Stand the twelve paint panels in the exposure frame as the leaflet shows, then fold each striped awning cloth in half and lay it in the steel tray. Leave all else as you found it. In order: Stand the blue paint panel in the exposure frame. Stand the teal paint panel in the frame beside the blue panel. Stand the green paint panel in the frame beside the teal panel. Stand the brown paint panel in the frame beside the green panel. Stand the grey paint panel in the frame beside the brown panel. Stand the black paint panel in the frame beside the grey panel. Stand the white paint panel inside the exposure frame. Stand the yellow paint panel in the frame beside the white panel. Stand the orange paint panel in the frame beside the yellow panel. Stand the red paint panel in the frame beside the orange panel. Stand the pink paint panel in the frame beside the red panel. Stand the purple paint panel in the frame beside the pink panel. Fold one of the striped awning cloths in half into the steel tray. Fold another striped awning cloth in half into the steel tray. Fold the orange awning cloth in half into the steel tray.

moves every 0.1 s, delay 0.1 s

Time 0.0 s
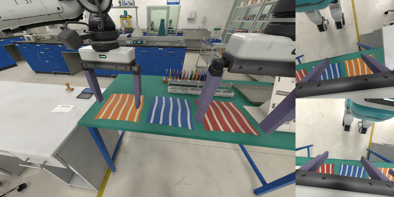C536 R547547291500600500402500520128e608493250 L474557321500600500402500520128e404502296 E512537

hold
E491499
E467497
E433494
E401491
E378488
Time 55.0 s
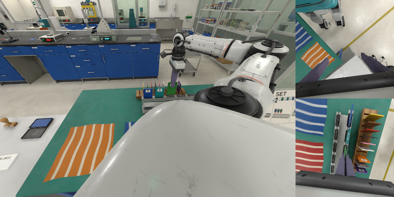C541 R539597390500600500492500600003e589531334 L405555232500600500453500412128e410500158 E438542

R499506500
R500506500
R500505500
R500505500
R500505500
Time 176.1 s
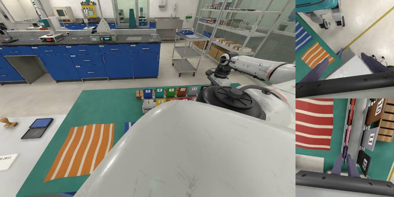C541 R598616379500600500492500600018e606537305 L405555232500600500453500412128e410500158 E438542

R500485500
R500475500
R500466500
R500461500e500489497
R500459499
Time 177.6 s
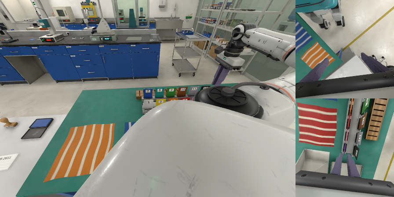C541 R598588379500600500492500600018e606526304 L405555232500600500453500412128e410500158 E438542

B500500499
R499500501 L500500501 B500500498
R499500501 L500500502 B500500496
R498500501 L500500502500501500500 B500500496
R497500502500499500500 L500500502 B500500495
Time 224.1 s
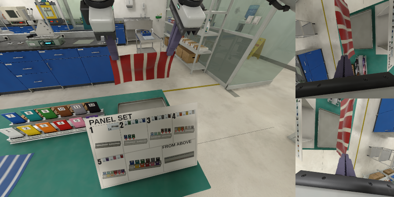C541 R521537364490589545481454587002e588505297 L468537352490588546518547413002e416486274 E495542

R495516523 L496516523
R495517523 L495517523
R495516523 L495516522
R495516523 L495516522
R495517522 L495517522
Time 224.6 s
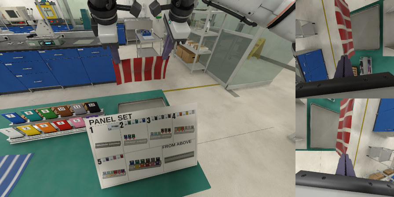C541 R518546376490589545481454587002e581510301 L466546365491588546518547413002e419493281 E495542

R496519521 L496518522
R496520519 L496520519
R496522517 L496522517
R497524513 L497524514
R498525510 L499526510
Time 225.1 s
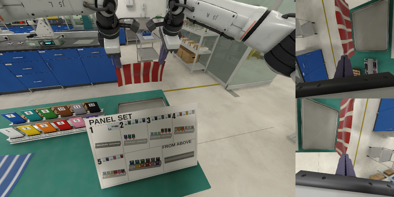C541 R516557387490589545481454587002e575515305 L463557376491588546518547414002e422500286 E495542

R499527507 L499527507
R499528505 L499528505
R499528504 L499528504
R500528503 L499528503
R500528503 L499528503
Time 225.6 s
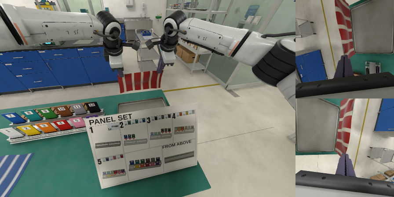C541 R515572390490588546481453586002e574523306 L463573379491588546518547414002e422507290 E495542

R499528503e501510501 L499528503
R499528503 L500528503
R499528503 L500528503e504510505
R499526503 L499526503
R500524503 L499523503500500500500
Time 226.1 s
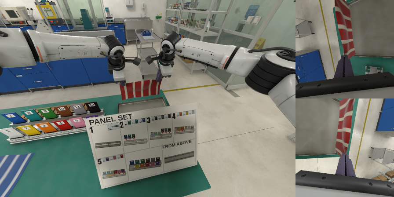C541 R515588392490588546481453587002e574529307 L462588381491588546518547414002e422514292 E495542

R500519502 L500519502
R500514502 L500514501
R500507501 L500507501
hold
hold
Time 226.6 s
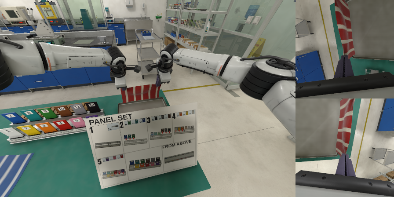C541 R515596393490588546481453586002e574534308 L462596382491588546518547414002e423518294 E495542

hold
hold
R500500500
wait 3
Re500491499
Re498483499
R499500500500500500500e496479498
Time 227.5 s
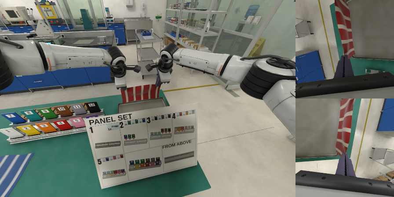C541 R515596393490588546482453586002e573532308 L462596382491588546518547414002e423518294 E495542

Re494479498
Re493480498
Re493481497
Re492482497
R500500499e491483497
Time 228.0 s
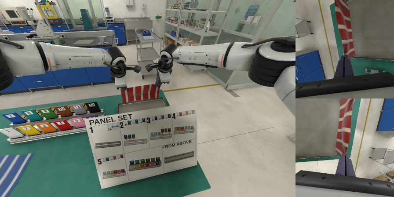C541 R515596393490588546482453586002e570522307 L462596382491588546518547414002e423518294 E495542

Re493488498
hold
hold
hold
hold
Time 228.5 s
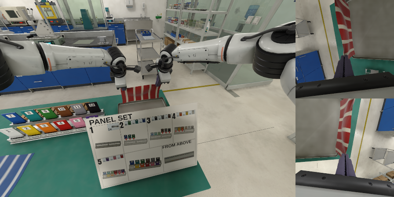C541 R515596393490588546482453586002e567517306 L462596382491588546518547414002e423518294 E495542

R500502500 L500502500
R500505500 L500505499
R501507500 L500508499499500500500
R501509499 L500509499
R500511499499500500500 L500510499
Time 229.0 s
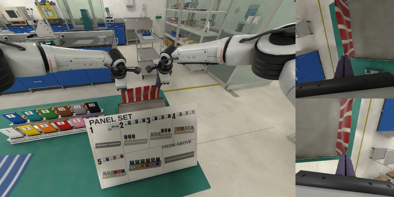C541 R515598393490588546482453586002e567518306 L462598382491589546518546413002e423519294 E495542

R500512499 L500512499
R500512498499500500500 L501512498499500500500
R501511496499500500500 L501511497
R501510495498500500500 L501510495498499499500
R501510494498500499500 L501510494498499499500
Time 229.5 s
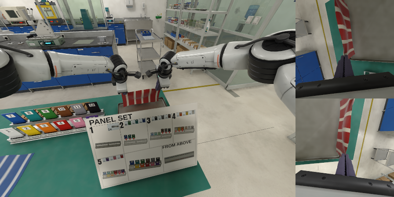C541 R515604392490589544482455587002e567520307 L462604381490589544518545413002e423522295 E495542

R501510493498500499500e505507500 L501509493498500499500
R502509492498500499500e505509502 L501509493497500500500
R502508493497500500500 L502509492497500500500
R501509493497500500500 L503509492497500499500
R502509492496500499500 L501509492496500499500
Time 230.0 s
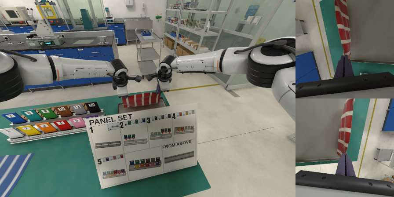C541 R516609388491591541482459589002e569524307 L463609377491591540519541411002e423524295 E495542

R502509492496500499500 L501509492496500499500
R501509492496500499500 L502509492496500499500
R501509492495500499500 L502509492495500499500
R501508492495500499500 L502508493495500499500
R502508492496499499500 L501509493496500499500
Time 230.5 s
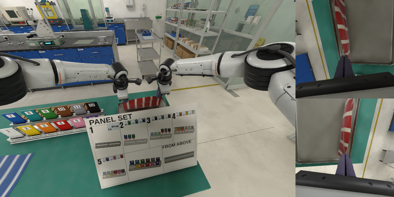C541 R517614384493594533481466592002e568526308 L464614373493594533519534408002e423527296 E495542

R502508492496500499500 L501509492496500499500
R502508493496500499500 L501507493496500499500
R501506495497500499500 L501505495497500500500
R501505497498500499500 L501504496497500500500
R500502498
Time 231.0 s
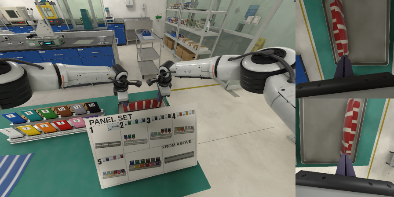C541 R518618380494596527480473594002e568528308 L465618369494596526520527406002e423529296 E495542

R500500499499500500500 L500501500
hold
hold
hold
hold
